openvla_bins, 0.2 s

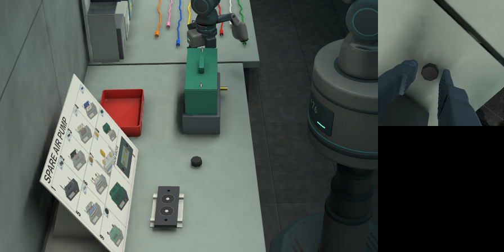R 59 -191 2097, 3 79 61, 92 -25 29, 40. Camera 1146, -2 -80 -60

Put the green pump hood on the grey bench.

128 100 107 128 128 128 113
